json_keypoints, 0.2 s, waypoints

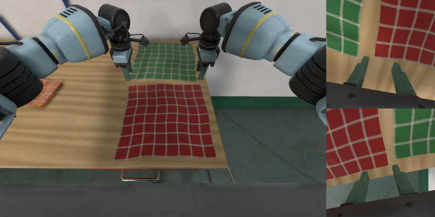R 653 -159 891, 0 0 -100, 100 0 0, 46. L 650 147 888, 0 0 -100, -100 1 0, 46. Base. Head 0 55. Camera 194 0 1278, 57 0 -82, 0 -100 0
{"right": {"points": [653.4, -159.2, 1010.8, 619.9, -158.9, 890.9, 685.8, -158.7, 890.7]}, "left": {"points": [650.3, 147.4, 1008.5, 617.0, 147.3, 888.6, 682.5, 147.0, 888.3]}, "base": [0.0, 0.0, 0.000], "head": [0.000, 0.960]}

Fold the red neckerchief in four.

{"right": {"points": [653.1, -159.8, 1006.3, 619.8, -159.5, 886.4, 685.7, -159.3, 886.2]}, "left": {"points": [650.2, 147.8, 1003.6, 616.9, 147.7, 883.7, 682.4, 147.4, 883.5]}, "base": [0.0, 0.3, 0.000]}
